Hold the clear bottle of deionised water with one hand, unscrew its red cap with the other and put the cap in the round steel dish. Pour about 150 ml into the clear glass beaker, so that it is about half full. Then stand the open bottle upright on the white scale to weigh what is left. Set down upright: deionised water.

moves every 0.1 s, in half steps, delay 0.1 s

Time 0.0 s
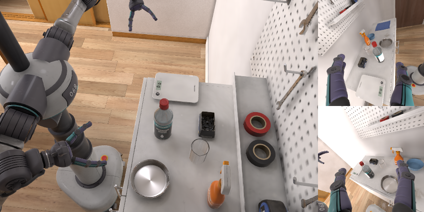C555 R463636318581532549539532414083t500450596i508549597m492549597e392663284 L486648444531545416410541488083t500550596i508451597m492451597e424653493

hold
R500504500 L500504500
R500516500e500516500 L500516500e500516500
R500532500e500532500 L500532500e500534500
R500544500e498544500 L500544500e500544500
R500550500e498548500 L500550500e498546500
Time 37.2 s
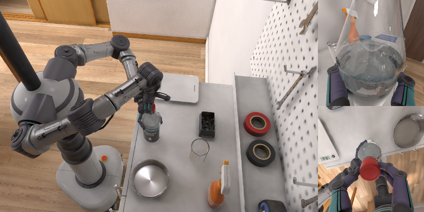C555 R494689381500600500473500404026t500479595i508517596m492517597e450654348 L494717380539517409408500461060t500533596i508462598m492462597e456699469

Rt500529485i500475489m500474488
Rt500532482i500473486m500472485
Rt500534479i500471484m500470483
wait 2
R500498500500486500500
R502498498500472500500
R502498498500478500500t500532482i500473486m500472485
Rt500533481i500472486m500471485
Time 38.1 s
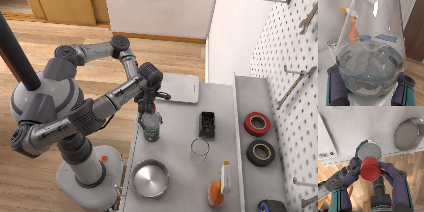C555 R494689381500600500485500401026t500479595i508516596m492516596e450654348 L494717379539517410408500460060t500533596i508462598m492462597e457699469

Rt500534479i500471484m500470484
hold
hold
R500498500502488498500
R502498500502480498500
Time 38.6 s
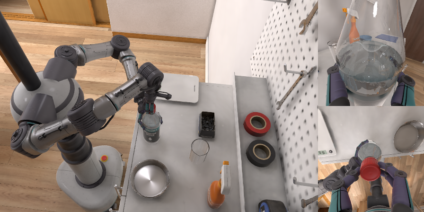C555 R494689381500600500486500401026t500479595i508516596m492516596e450654348 L494717379540517410408500460060t500533596i508462598m492462597e457699469

R502500498500484500500
hold
R500498500
hold
hold
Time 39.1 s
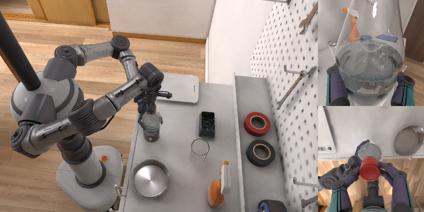C555 R495689381500600500494500400026t500479595i508516596m492516596e450654348 L494717379540517410409500459060t500533596i508461598m492462597e457699469

R500500500500488500500
R500500500500480500500
Lm500543492
hold
hold
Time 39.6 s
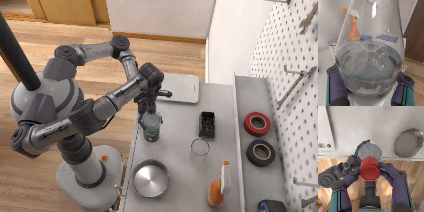C555 R495689381500600500501500400026t500479595i508516596m492516596e450654348 L494717379540517410409499459060t500532596i508461598m492462597e457699469

R502500500500488500500
R502500500500484500500
hold
R500500498500492500500
hold
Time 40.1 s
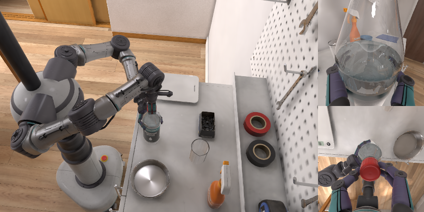C555 R495689381500600500505500400026t500479595i508516596m492516596e450655349 L494717379541517410409499459060t500532596i508461598m492461597e457699469

hold
R500500500500490498500
R500500500500486498500
hold
hold
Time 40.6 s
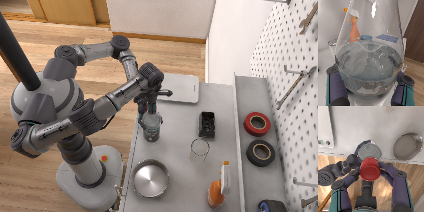C555 R495689381501600500509500400026t500479595i508516596m492516596e450655348 L494717379541517410409499459060t500532596i508461598m492461597e457699469

R500500500500488500500
R500500500498484502500
hold
hold
hold
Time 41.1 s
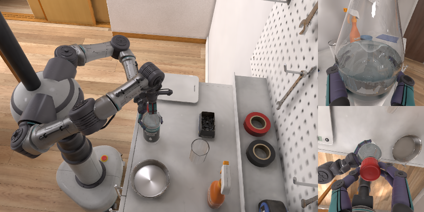C555 R495689381499600499514499401026t500479595i508516596m492516596e450655349 L494717379541517410409499459060t500532596i508461598m492461597e457699469

R500500500502490498500
R500500500502486498500
R500500498502488500500
hold
hold
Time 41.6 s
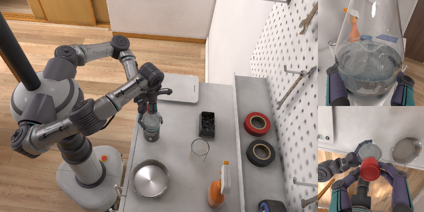C555 R495689381500600500519500402026t500479595i508516596m492516596e450655348 L494717379540517410409499459060t500532596i508461598m492461597e457699469

R500500500498492500500
R500500502498488500500
R500500502500484500500
R500500500500482500500
R498500498500480500500
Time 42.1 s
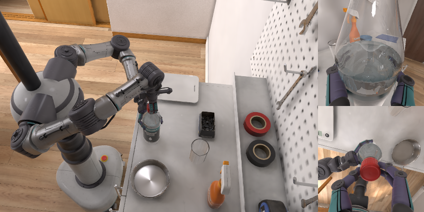C555 R495689381500600500527500404026t500479595i508516596m492516596e450655349 L494717380540517410409499459060t500532596i508461598m492461597e457699469

R498500500500478500500
R498500500500474500500
R498500500500470500500t500532482i500473486m500472486e505506493
R498500500500466500500t500533481i500472485m500472485
R498500500500466500500t500528487i500477489m500476489
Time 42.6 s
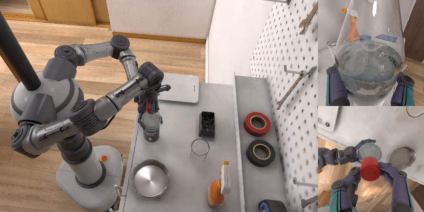C555 R494689381500600500549500413026t500479595i508516596m492516597e451656348 L494717380539517410408500460060t500532596i508461598m492462597e456699469

R498500500500478500500t500526488i500478490m500478490
hold
hold
hold
hold
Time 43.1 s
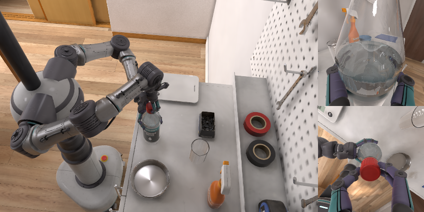C555 R494689381500600499560499420026t500479595i508516596m492516597e451656348 L494717380539517409408500461060t500532596i508461598m492462597e456699469

hold
hold
R498502500
hold
Rt500528487i500477489m500476489
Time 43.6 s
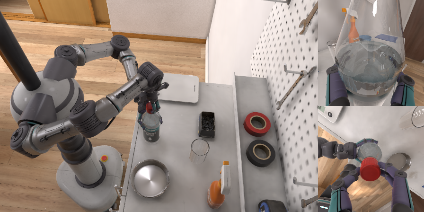C555 R494689381500600499560499420026t500479595i508516596m492516597e451656347 L494717380539517409408500461060t500532596i508461598m492462597e456699469

Rt500530484i500474487m500474487
R498500498500476500500t500534479i500471484m500470484
R498500498500436500500
R498500498500408500500
R498500498500398500500
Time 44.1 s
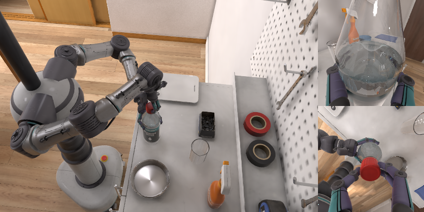C555 R494689381500600499582499442026t500479595i508516596m492516596e451656347 L494717379539517409408500461060t500533596i508461598m492462597e456699469

R498500500500398500500e505512493
R498500500500398502500
R498500498500398502500
R498502498500398500500
R498502498498398500500
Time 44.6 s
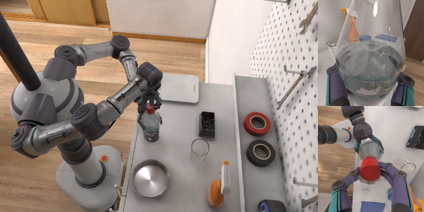C555 R494689381501600500594499534026t500479595i508516596m492516596e452657346 L494717379539517409408500461060t500533596i508461598m492462597e457699469

R500500498498398502500e506512499
R500500500498398502500
R500502498498398500500
R498502498498398500500
R498500498498398502500
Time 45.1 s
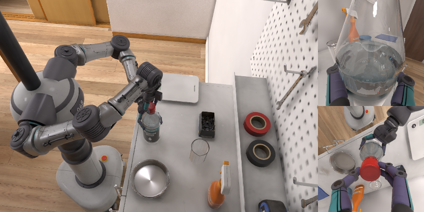C555 R494689381501600500526500596026t500479595i508516596m492516596e453659345 L494717379539517409408500461060t500533596i508461598m492462597e457699469

R500500498498398502500e504514502
R500502498498398500500
R500502498498400500500
R500500498498400500500
R500500498498398500500
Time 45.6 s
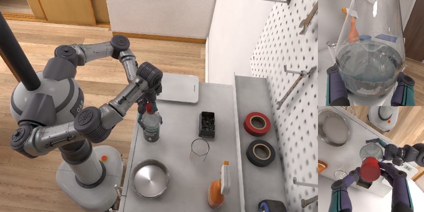C555 R494689381500600500437500577026t500479595i508516596m492516596e453661346 L494717379539517410408500461059t500533596i508461598m492462597e457699469

R500502498498398498500
R500502498500398498500
R500500498500398500500
R500500500500398500500
R500502500500398498500
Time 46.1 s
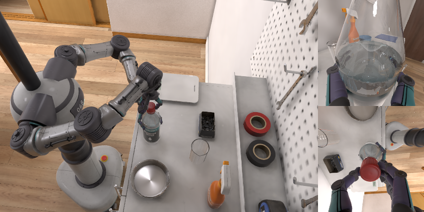C555 R494689381500600500400500493026t500479595i508516596m492516596e454661346 L494717379539517409408500461059t500533596i508461598m492462597e457699469

R500498500500420498500
R500490500498462500500
R500488500t500532482i500473486m500472486
Rt500526488i500478490m500477490
Rt500526489
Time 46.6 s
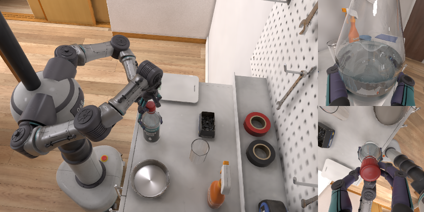C555 R494687381500600499414500449026t500479595i508516596m492516597e453660347 L494717380539517409408500461059t500533596i508461598m492462597e456699469

Rm500478490
hold
R500490496502504498500
R499474492502512498500
R498464476500526496500
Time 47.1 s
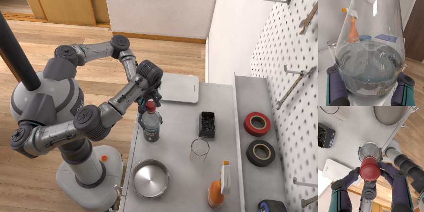C555 R494686381501600500413500450026t500479595i508516596m492516596e453660346 L494717380539517409408500461059t500533596i508461598m492462597e456699469

R498466454499540492500
R498480432501554488500
R499498418505570486500
R499522416507580483500e472490406
R497542424508584481500e470500412
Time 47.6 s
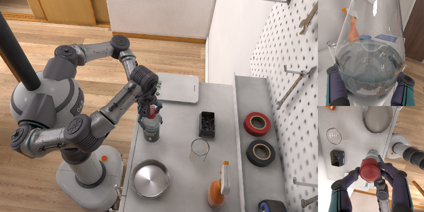C555 R494681364511599499401511499026t500479595i508516596m492516596e448654328 L494717380539517409408500461059t500533596i508461598m492462597e456699469

R497556438513586483500
R497564448517586482500
R498572454519588482500
R498576458523588484500e484530451
R498578460523586488500e488536457
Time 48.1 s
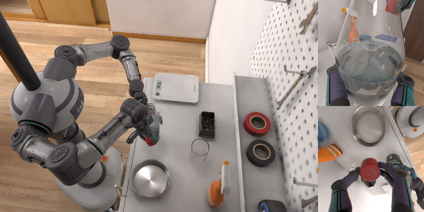C555 R494698349526596498435520573026t500479595i508516596m492516596e441659310 L494717380539517409408500461059t500533596i508461598m492462597e456699469

R498580460523582492500
R499578462522572494500
R499572466520560496500
R499562470516548499500
R500554474510536499500
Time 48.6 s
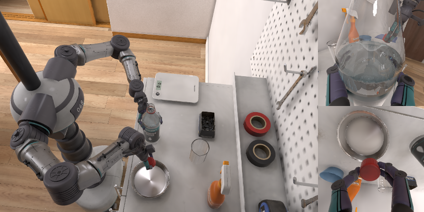C555 R494717340531595497491506599026t500479595i508516596m492516596e440666304 L494717380539517409408500461059t500533596i508461598m492462597e456699469

R500546478506522499500
R499538484e497522490
R499526490e497518492
R499510494
hold
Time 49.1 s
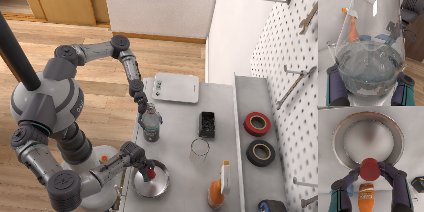C555 R494729334531595497509500600026t500479595i508516596m492516596e439672301 L494717380539517409408500461059t500533596i508461598m492462597e456699469

hold
hold
hold
R500520502 L502486500
R500538500 L506472501
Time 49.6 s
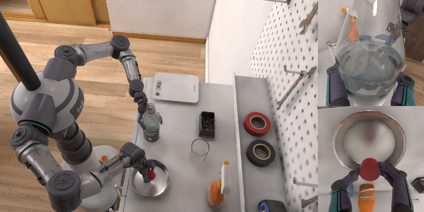C555 R494729334531595497509500600026t500479595i508516596m492516596e439672301 L494717380539517409408500461059t500533596i508461598m492462597e456699469

R500542500500502500500 L516458505504496498500
R498536500 L527452508508492495500
R498528500 L535458509513486491500
R500520500t500521492i500483494m500483494 L539468511519480486500
Rt500508499i500494499m500494499 L539476511523476486500
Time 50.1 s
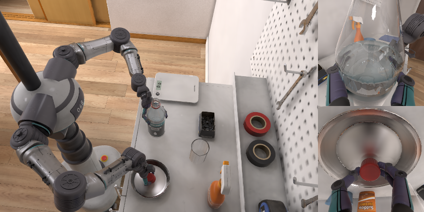C555 R494739334531595497510500599026t500479595i508516596m492516596e441676303 L500708381545521413411505455059t500533596i508461598m492462597e459687468

R498502500t500499500i500501500m500501500 L539480511523474486500
L535484511523474484500
L533488509523474484500
Rt500500499i500501500m500501500 L533490509523474486500
R500496500t500499500 L533492507523474486500
